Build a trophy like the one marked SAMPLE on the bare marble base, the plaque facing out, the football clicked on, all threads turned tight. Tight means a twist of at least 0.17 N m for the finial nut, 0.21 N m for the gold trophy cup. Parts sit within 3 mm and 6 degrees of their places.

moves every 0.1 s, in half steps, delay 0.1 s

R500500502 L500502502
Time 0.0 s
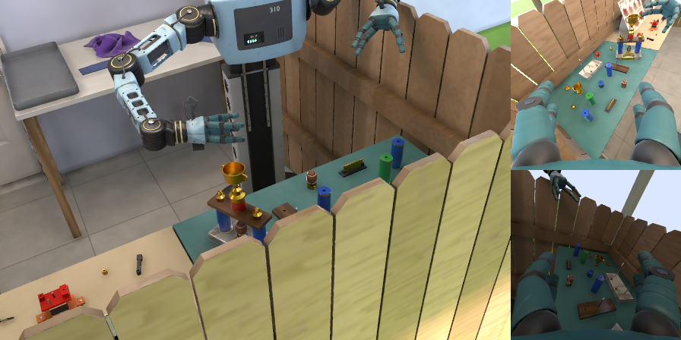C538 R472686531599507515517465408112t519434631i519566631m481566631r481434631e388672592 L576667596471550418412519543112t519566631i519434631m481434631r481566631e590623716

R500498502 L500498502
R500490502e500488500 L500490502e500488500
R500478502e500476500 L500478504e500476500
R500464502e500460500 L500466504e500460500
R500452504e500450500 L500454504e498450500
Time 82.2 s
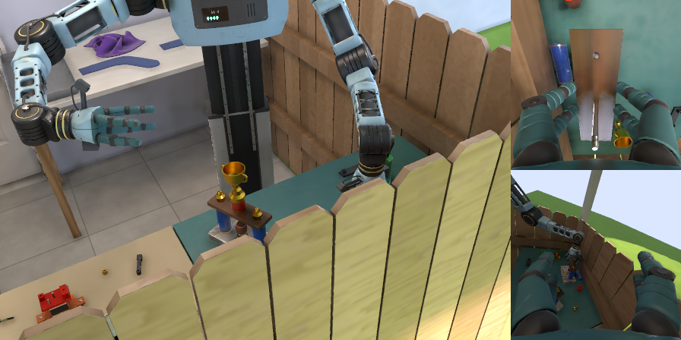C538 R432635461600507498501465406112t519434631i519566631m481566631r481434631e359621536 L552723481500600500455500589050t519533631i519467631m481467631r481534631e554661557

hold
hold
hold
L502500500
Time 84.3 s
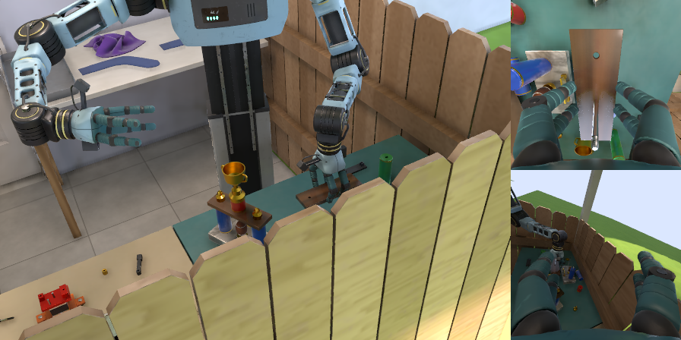C538 R432635461600507498501465406112t519434631i519566631m481566631r481434631e359621536 L530726506500600500455500589050t519533631i519467631m481467631r481534631e553671579

L500616506
L502610504
L500594504
L502574502
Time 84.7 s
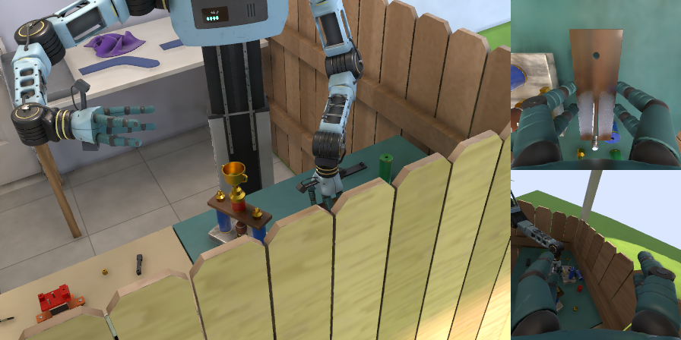C538 R432635461600507498501465406112t519434631i519566631m481566631r481434631e359621536 L530745507500600501455499589050t519533631i519467631m481467631r481534631e549673579

L502550502
L502532502
L502518502
hold
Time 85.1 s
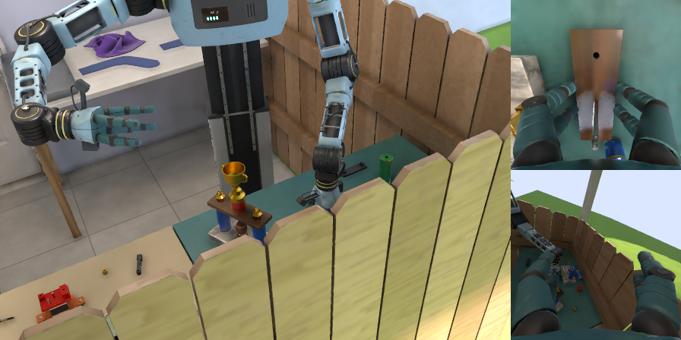C538 R432635461600507498500465406112t519434631i519566631m481566631r481434631e359621536 L530755507500600501455499590050t519533631i519467631m481467631r481534631e546673577

hold
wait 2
L500504502t500494499i500510498m500510498r500490498
Lt500499500i500499500m500499500r500499500
Lt500502500i500498500m500498500r500502500
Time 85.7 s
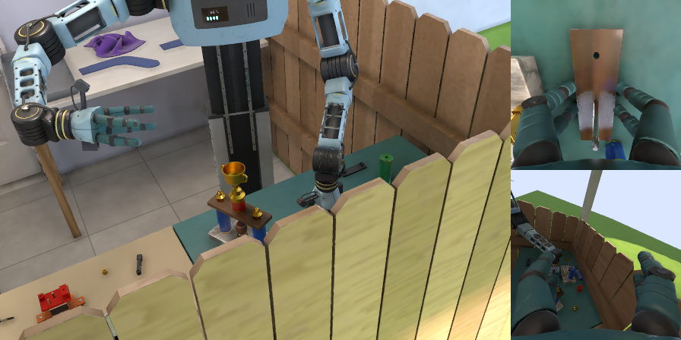C538 R431635461600507498500465406112t519434631i519566631m481566631r481434631e359621536 L530756507500600500455500590051t519534631i519467631m481467631r481534631e546673576

Lt500504500i500496500m500496500r500504500
Lt500508500i500492500m500492500r500508500
Li500492500
Li500492500m500495500r500504500
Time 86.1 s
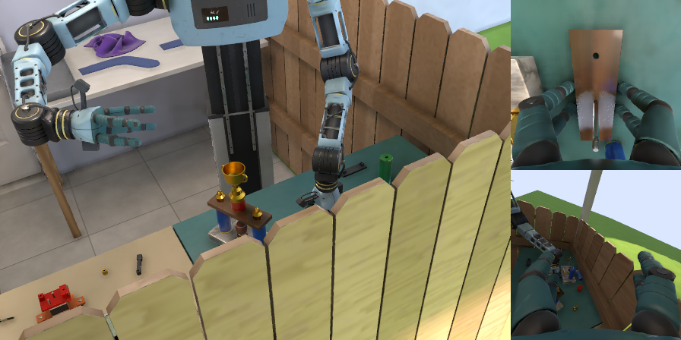C538 R432635461600507498501465406112t519434631i519566631m481566631r481434631e359621536 L529756507500600500455500590062t519540631i519461631m481461631r481540631e546673576

Lt500501500i500494500
L502484502
L502450502i500499500
L502414502498498500500i500502500
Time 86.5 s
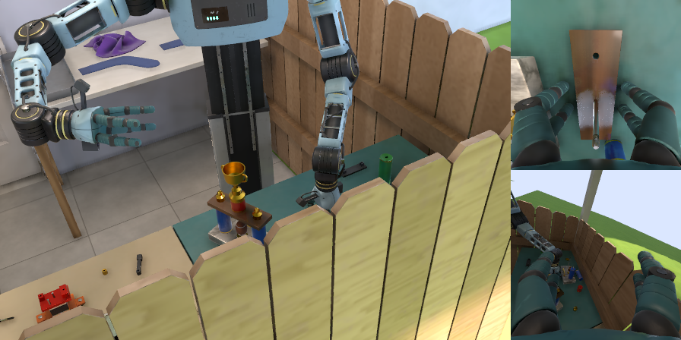C538 R432635461600507498501465406112t519434631i519566631m481566631r481434631e359621536 L529754507500600500455500590071t519542631i519455631m481458631r481542631e546673577

L502386502492500500500i500503500
L504372502486500500500
L504364504480500500500
L502362504476500500500e543490537
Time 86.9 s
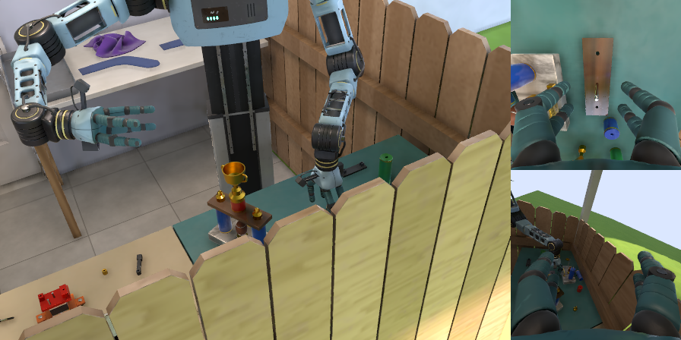C538 R431635461600507498501465406112t519434631i519566631m481566631r481434631e359621536 L529736507500600495455505589069t519542631i519457631m481458631r481542631e551673582

L502362506472500501500
L502362506470500501500
L502362506468500501500
L500362504468500499500
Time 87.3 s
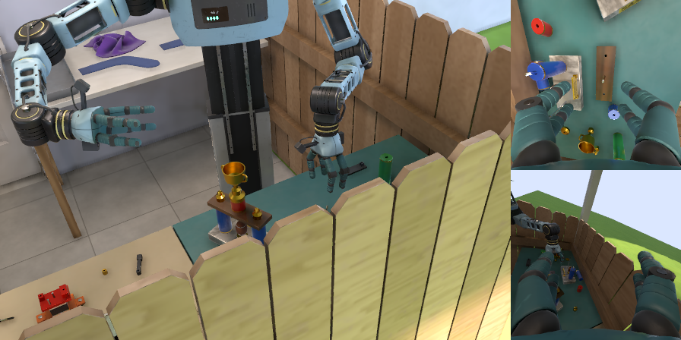C538 R432635461600507498501465406112t519434631i519566631m481566631r481434631e359621536 L530713507500598479455519587068t519542631i519457631m481458631r481542631e557671589

L500362504470500499500
L500368504474500500500
L502380504478500500500
L502408504484500500500
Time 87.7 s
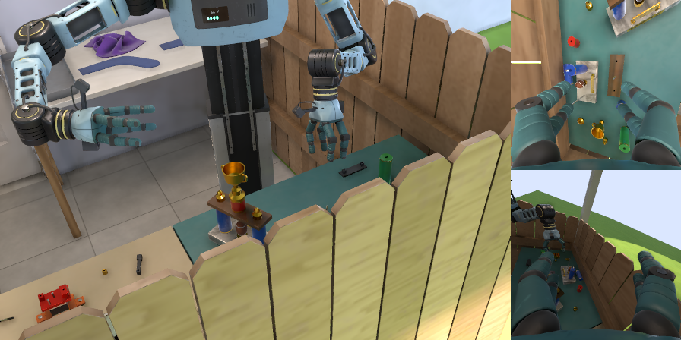C538 R432635461600507498501465406112t519434631i519566631m481566631r481434631e359621536 L530691507500593463455533583068t519542631i519457631m481458631r481542631e561669592

L502444502
L502476502
hold
hold
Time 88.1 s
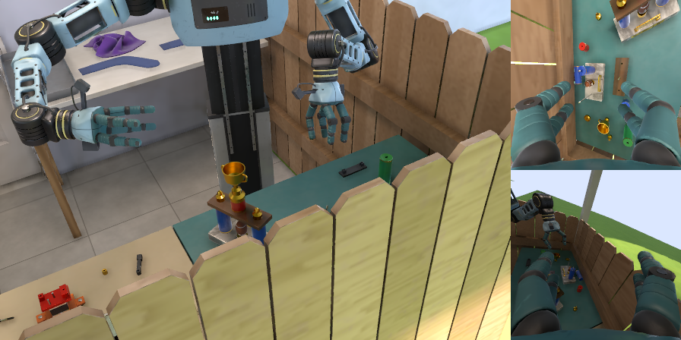C538 R432635461600507498501465406112t519434631i519566631m481566631r481434631e359621536 L530681507500591458455538581068t519542631i519457631m481458631r481542631e562669590

hold
B500500499
B503502491
B507505475
B511507458
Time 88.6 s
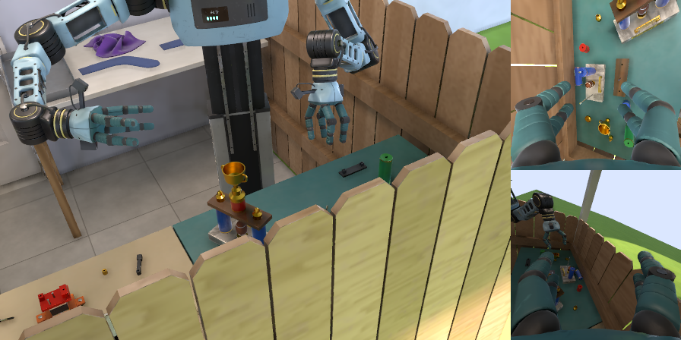C538 R429635461600507496499465406112t519434631i519566631m481566631r481434631e359621537 L528681506499591458457538582068t519542631i519457631m481458631r481542631e562669588

B515509445
B518511437
B519512434
B518511436
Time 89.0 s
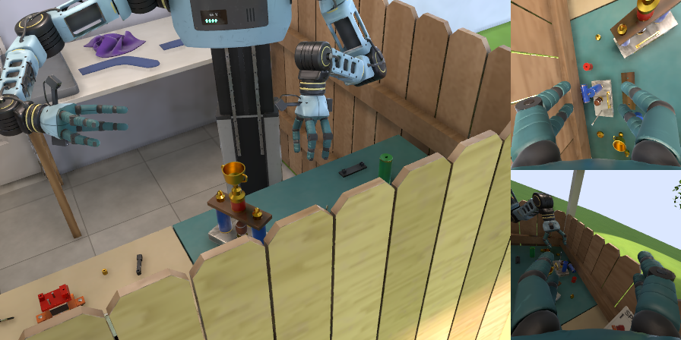C538 R411635463598507479483465408112t519434631i519566631m481566631r481434631e355621548 L516681490492591459471538588068t519542631i519457631m481458631r481542631e563669569

B516509443
B512507455
B508505471
hold
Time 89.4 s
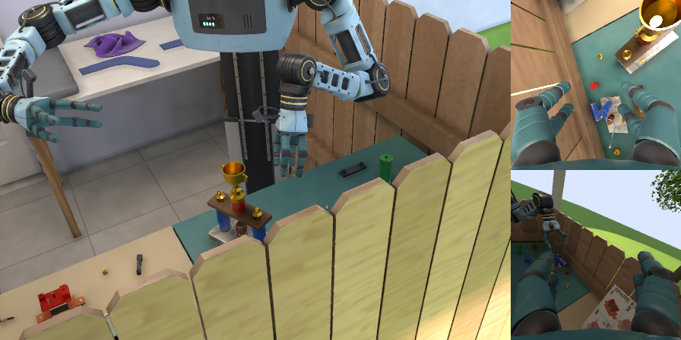C538 R395635468593507464469465412112t519434631i519566631m481566631r481434631e352621562 L503681479486591461485537592068t519542631i519457631m481458631r481542631e561669547

hold
L506502502t500501500r500501500 B500500500
L520500496502506498500t500513500i500488500m500488500r500513500
L540504487504512494500t500524500i500476500m500476500r500524500
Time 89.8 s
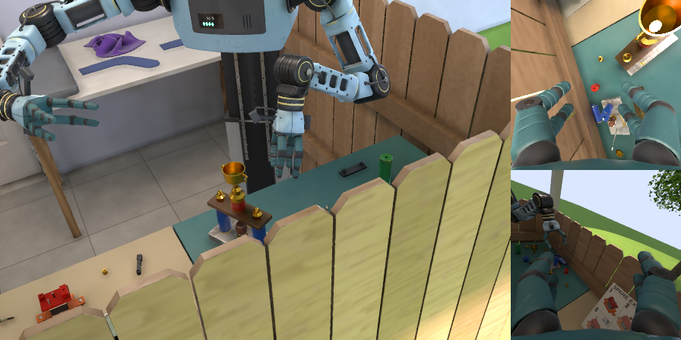C538 R393635469593507463468465412112t519434631i519566631m481566631r481434631e352621564 L502681478485591461486538592069t519543631i519457631m481457631r481542631e560669544

L566526479506526488500
L588554474508538482500i500487499
L599576472512550478500
L605584470514558476500
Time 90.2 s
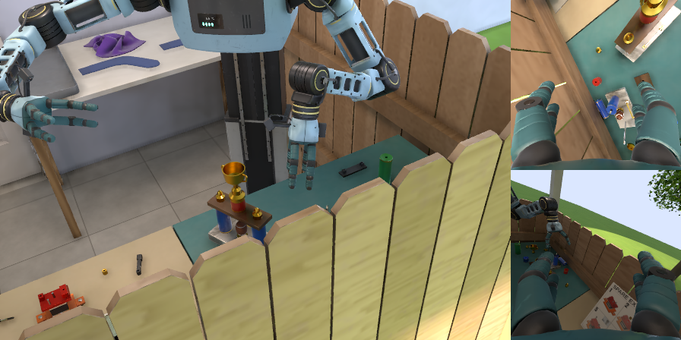C538 R393635468593507463468465412112t519434631i519566631m481566631r481434631e352621564 L512686474486593466503535594112t519566631i519435631m481435631r481565631e566666545

L605588470516566478500
L603588468516570478500
L603588468516572480500
L603588468518572482500
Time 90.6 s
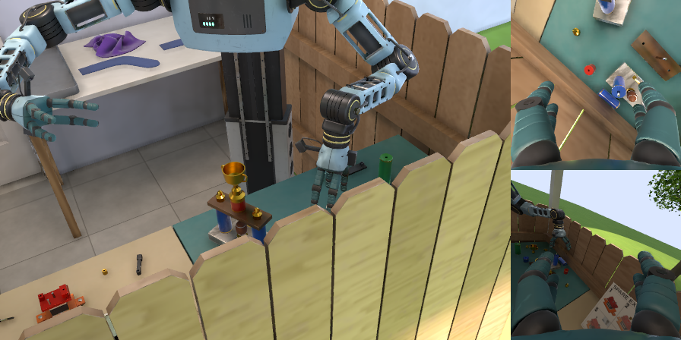C538 R394635468593507463468465412112t519434631i519566631m481566631r481434631e352621564 L529700469489597480542523588112t519566631i519434631m481434631r481566631e577658545

L603588470518570484500
L601590470516566488500
L595592472514558492500
L588592474512550494500
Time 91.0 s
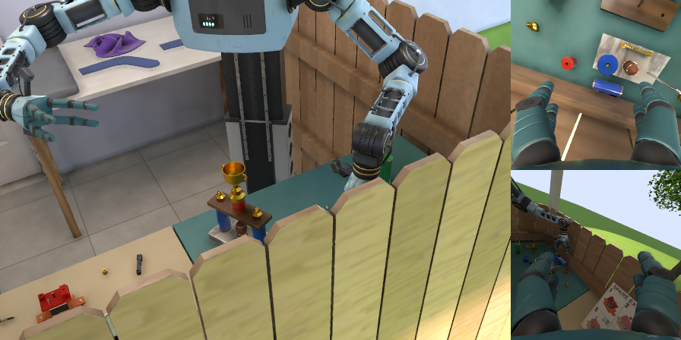C538 R394635468593507463468465412112t519434631i519566631m481566631r481434631e352621564 L545715464491599494574511566112t519566631i519434631m481434631r481566631e580653539

L562588483508534494500
L538578491504522496500
L514554498
L504528502500504498500
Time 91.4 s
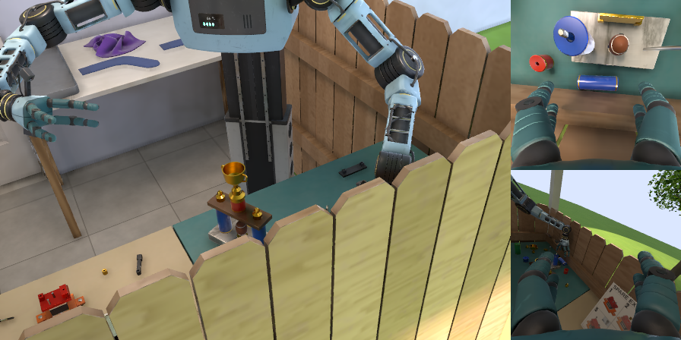C538 R394635468593507463468465412112t519434631i519566631m481566631r481434631e352621564 L556729461493600500586506551112t519566631i519434631m481434631r481566631e576654534

hold
hold
L500502502
hold
hold
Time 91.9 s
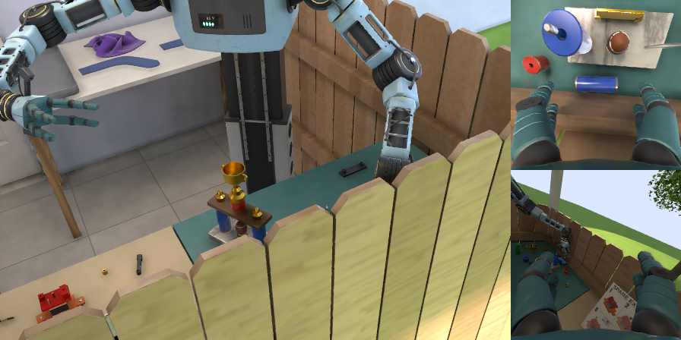C538 R394635468593507463468465412112t519434631i519566631m481566631r481434631e352621564 L556731461494600500586505550112t519566631i519434631m481434631r481566631e575655533

L496514502498500502500
L492530502496502504500
L494546502
L496554502
L498556502498500500500
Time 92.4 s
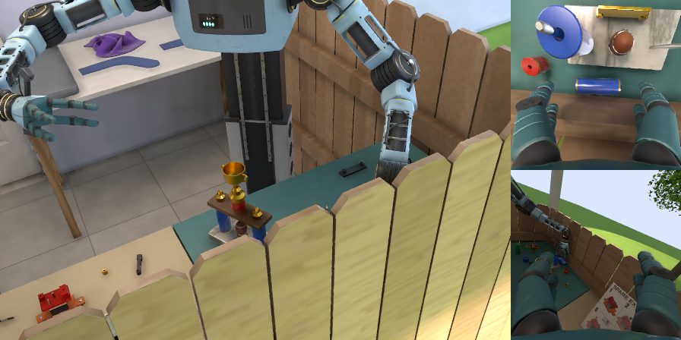C538 R394635468593507463468465412112t519434631i519566631m481566631r481434631e352621564 L555735461492600499586507550112t519566631i519434631m481434631r481566631e574656533

L500556502
L500552502
L500548502
L500540502
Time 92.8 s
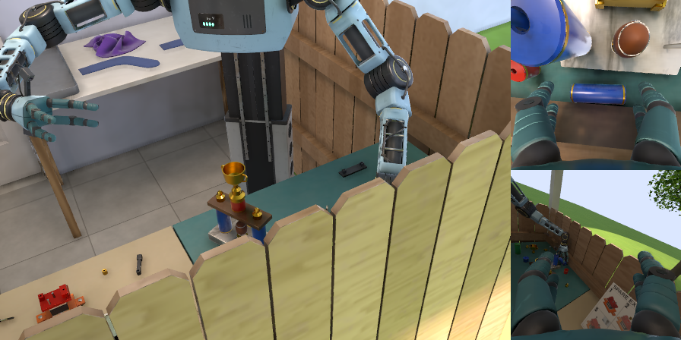C538 R394635468593507463468465412112t519434631i519566631m481566631r481434631e352621564 L555744461492600499586508550112t519566631i519434631m481434631r481566631e569659532

L500534502
L502526502
L502520502
hold
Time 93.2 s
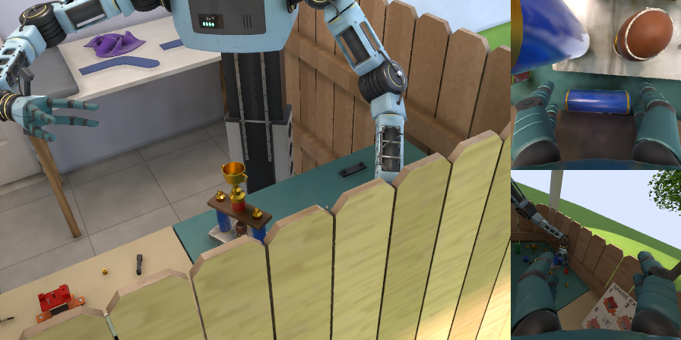C538 R394635468593507463468465412112t519434631i519566631m481566631r481434631e352621564 L555750461492600499586508550112t519566631i519434631m481434631r481566631e566660530

L500506500
hold
hold
hold
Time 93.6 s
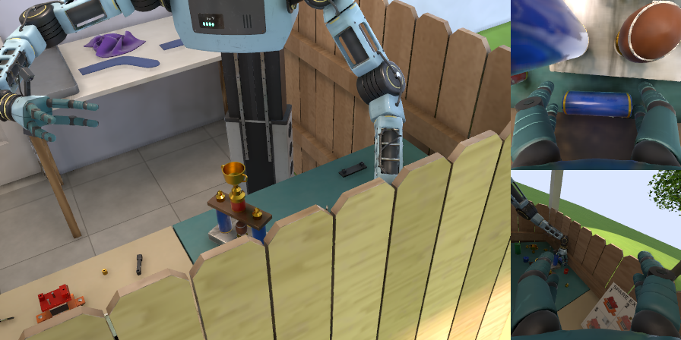C538 R394635468593507463468465412112t519434631i519566631m481566631r481434631e352621564 L555751461492600499586508550112t519566631i519434631m481434631r481566631e565661530

Lt500487500i500512500m500512500r500487500
hold
Lt500489500i500511500m500511500r500489500
Lt500499501i500503501m500504501r500496501
Lt500493502i500512502m500515503r500485503
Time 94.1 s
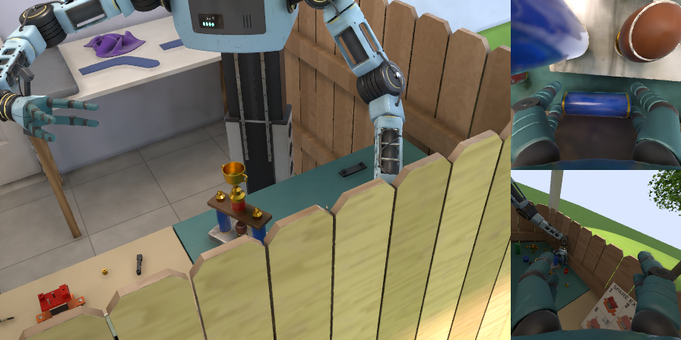C538 R394635468593507463468465412112t519434631i519566631m481566631r481434631e352621564 L555751461492600498586508550092t519553631i519446631m481443631r481556631e565661530

Lt500485502i500524502m500527503r500472503
Lt500480501i500532500m500536501r500464501
Lt500485500i500525499m500536501r500463500
Lt500512498i500482497m500504499r500497499
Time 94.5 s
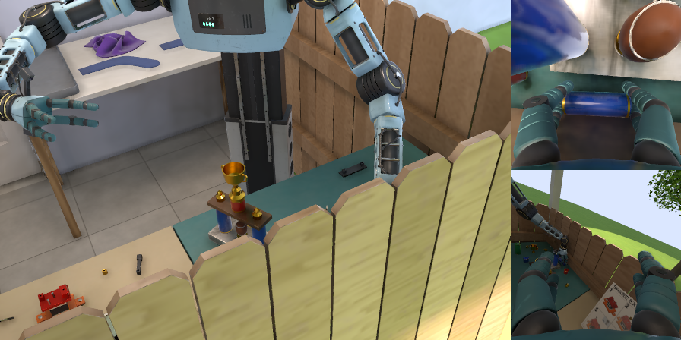C538 R394635468593507463468465412112t519434631i519566631m481566631r481434631e352621564 L555751461492600498586507550057t519540633i519466634m481445632r481555632e565661530

Lr500496499
Lm500505499r500495499
Lm500506500r500493500
L500500502m500507500r500492500
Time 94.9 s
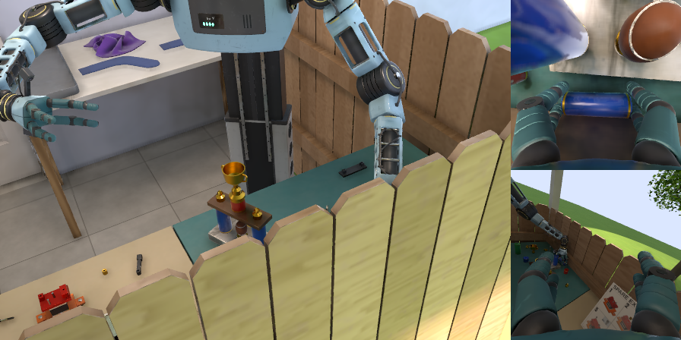C538 R394635468593507463468465412112t519434631i519566631m481566631r481434631e352621564 L555751461492600499586508550081t519550632i519452632m481444630r481557630e565661530

L500494502i500498500m500508501r500491501
L502486502m500509501r500491501
L502478502m500510502r500490502
L500468502m500511502r500489502
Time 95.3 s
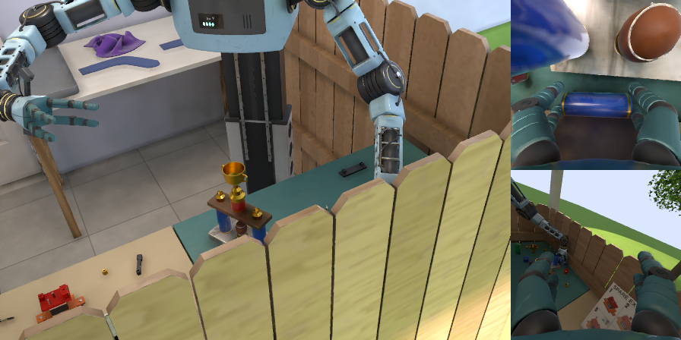C538 R394635468593507463468465412112t519434631i519566631m481566631r481434631e352621564 L555750461492600498586507550087t519551631i519448631m481444630r481556630e566660530

L500458502
L500444502m500512502r500488502
L500432500m500513502r500487502
L500422502r500486502
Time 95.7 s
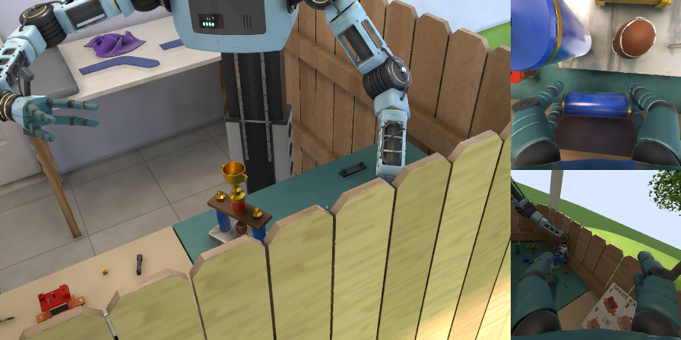C538 R394635468593507463468465412112t519434631i519566631m481566631r481434631e352621564 L555743461492600498586508550087t519551631i519448631m481444630r481556630e570659532

L500418502m500514502r500485503
L500422502m500515502
L500428502r500484502
L500442502m500516502r500483502
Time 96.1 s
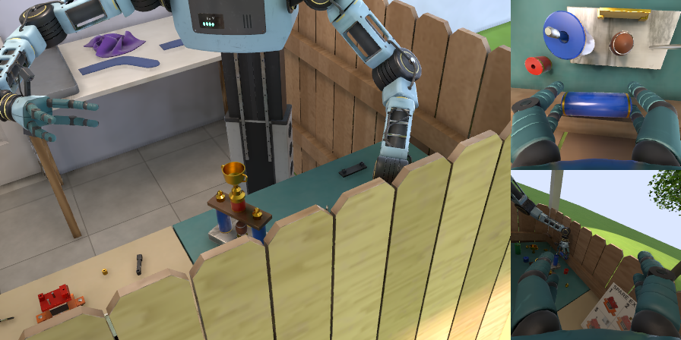C538 R394635468593507464468465412112t519434631i519566631m481566631r481434631e352621564 L555730461493600498586508550087t519551631i519448631m481445630r481556631e576655534

L502456502m500517502r500482502
L502472502r500481502
Lm500518503
Lr500480502
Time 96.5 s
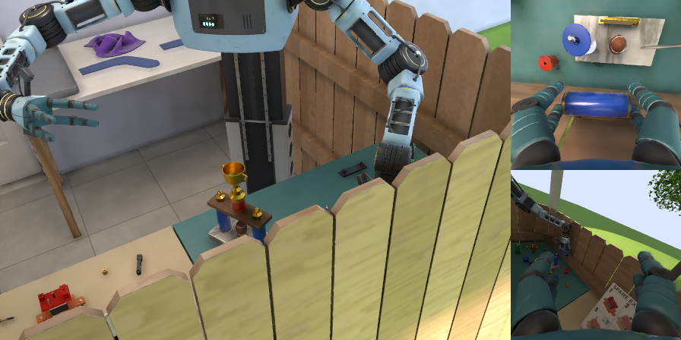C538 R394635468593507463468465412112t519434631i519566631m481566631r481434631e352621564 L555722461492600498586508550087t519551631i519448631m481445630r481556631e579652535

Lm500519502r500479501
Lm500520502
Lm500521502r500478501
Lr500478501
Lm500522501r500477501
L500496502m500523501r500476501
L500468502
L498438506500502500500m500524501r500475501
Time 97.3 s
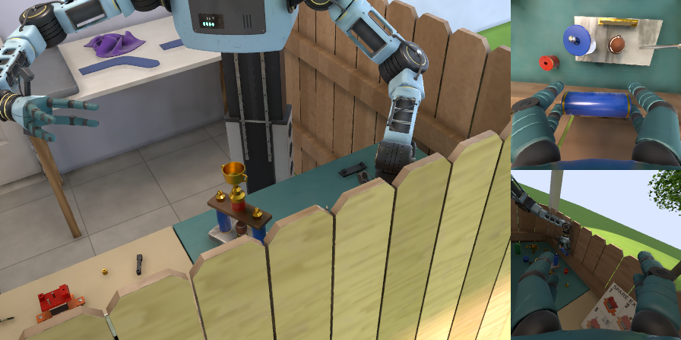C538 R394635468593507463468465412112t519434631i519566631m481566631r481434631e352621564 L555721461492600499586508550087t519551631i519448631m481445631r481555631e579652535

L487418528500508500500
L473418559500514500500m500525501r500474501
L460438591500520500500m500526501r500473501
L450462611502524502500m500526500r500473500e545460555
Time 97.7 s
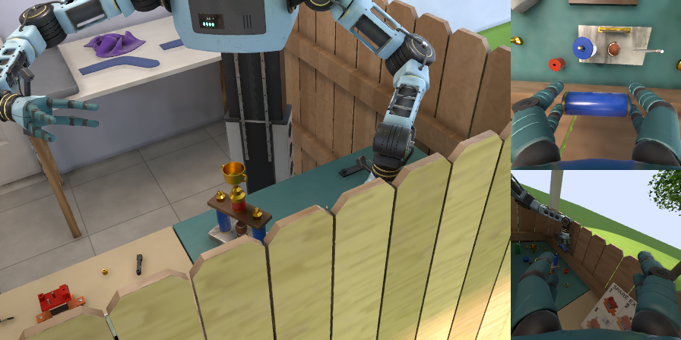C538 R394635468593507464468465412112t519434631i519566631m481566631r481434631e352621564 L553710464492600498588508547087t519551631i519448631m481445631r481555631e584647537

L444484623502530502500m500527500r500472500e537464557
L440498627502532502500r500471500
L440508629502534502500m500528500
L440516629502536502500r500470500
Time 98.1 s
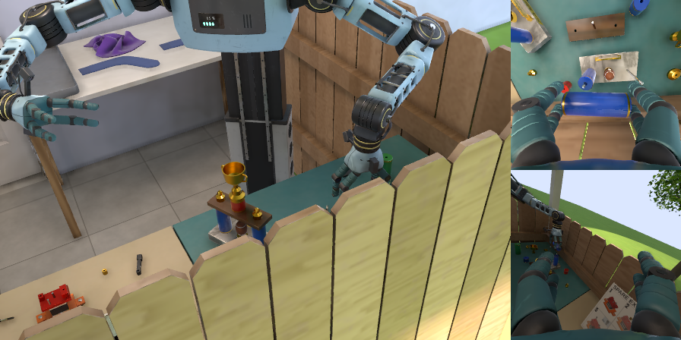C538 R394635468593507464468465412112t519434631i519566631m481566631r481434631e352621564 L544705483492600499594508533087t519551631i519448631m481445630r481555631e591641547

L442530627502538502500m500529500
L444542623502538502500r500469500
L446560617502538502500m500530500r500468499
L448572609502536504500m500531500
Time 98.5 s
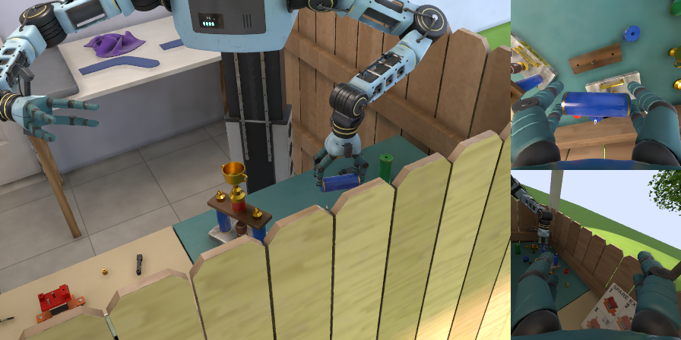C538 R394635468593507464468465412112t519434631i519566631m481566631r481434631e352621564 L535709503492600500599508513087t519551631i519448631m481445630r481555631e594637554

L450582603502536504500r500467499
L454586599502534504500m500532500
L456590599500532502500r500466499
L456592595500530502500m500533499
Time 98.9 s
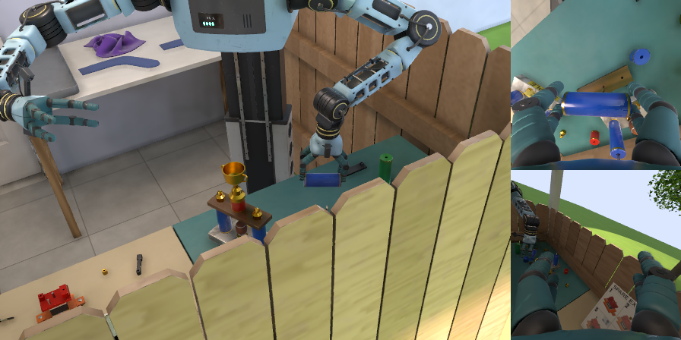C538 R394635468593507463468465412112t519434631i519566631m481566631r481434631e352621564 L527721520491600503599509493087t519551631i519448631m481445630r481555630e591642559

L460596587500526502500r500465498
L463598575500522502500m500534499
L475594552500514502500r500464498
L487582530500508502500m500535499e466536523
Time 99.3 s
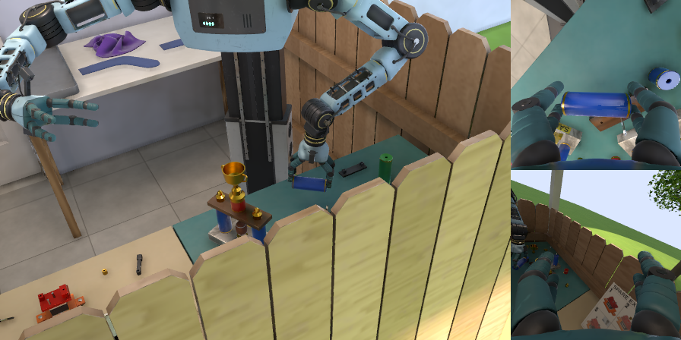C538 R394635468593507463468465412112t519434631i519566631m481566631r481434631e352621564 L520737534491599505597510478087t519551631i519448631m481445630r481555630e585650565

L496556514m500536499r500463498
hold
Lm500537499r500462498
Lm500537498
